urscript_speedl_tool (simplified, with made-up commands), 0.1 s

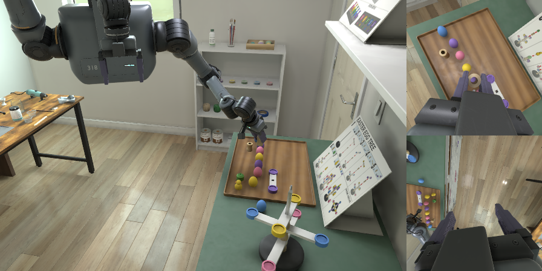R -248 294 908, 0 100 0, -99 0 -17, 94. L 242 657 1175, 41 85 34, 64 0 -77, 27. Base. Camera 816, -1 48 88, 100 1 0

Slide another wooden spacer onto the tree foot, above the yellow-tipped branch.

right: speedl(in_tool([0.000, 0.000, 0.000, 0.00, 0.00, 0.00]), a=5)
right: rq_move(0)
left: speedl(in_tool([-0.073, 0.193, -0.114, -0.35, 0.05, 0.57]), a=5)
left: rq_move(219)
set_base([0.000, 0.000, 0.00])
